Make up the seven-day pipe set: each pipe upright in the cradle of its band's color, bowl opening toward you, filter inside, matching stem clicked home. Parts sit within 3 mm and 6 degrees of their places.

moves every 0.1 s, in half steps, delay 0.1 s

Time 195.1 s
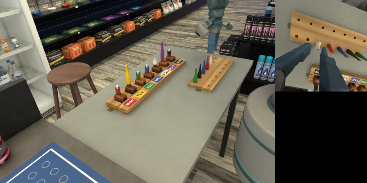C533 R584612508499600499441499419031e595482438

R500542497
R500526494
R498510496
hold
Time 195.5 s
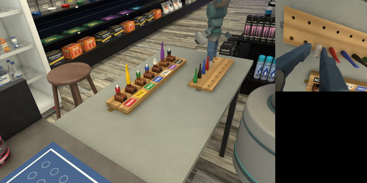C533 R584621508500600500441500420030e595488443

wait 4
R498498496
R497496494
hold
hold
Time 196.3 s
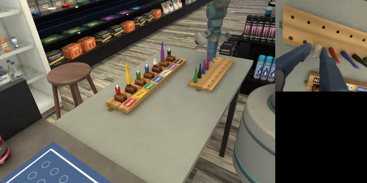C533 R583621507500600500441500420030e595488443

R500498497
hold
R500508497
R501522499
R501532499
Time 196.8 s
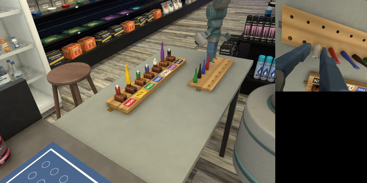C533 R583623507500600500441500420030e595488443

R500534500500500500500
R500524497
R501512499
R501502499
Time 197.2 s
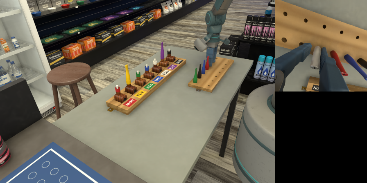C533 R583629508500600500441500419030e594492446

hold
R500498497500500500469
hold
hold
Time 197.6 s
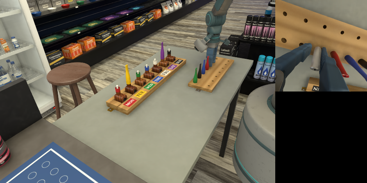C533 R584630508500600500441500419023e594493447

hold
hold
hold
R499482499
R499464499
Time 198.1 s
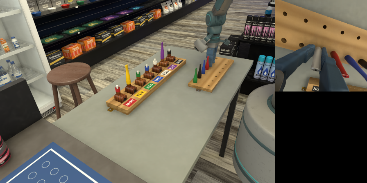C533 R584630508500600500441500419019e594493447

R497434497
R494410495
R483396495
R469398493
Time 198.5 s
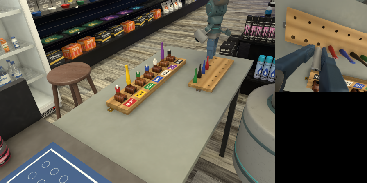C533 R583615508500600500441500420019e595486441

R444408489
R425424487
R406448483
R397472481499500501500
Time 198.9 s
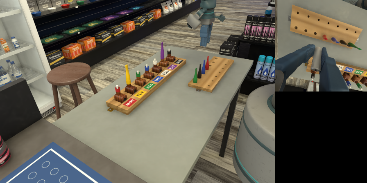C533 R570597506500600500441500420019e591477432

R393492479
R393506479
R393514479
R392516481
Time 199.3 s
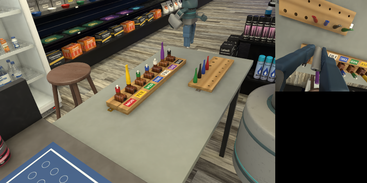C533 R547596502500600499441500420019e581479430

R392516481
R395518481499500501500
R398518486
R402520493500500503500
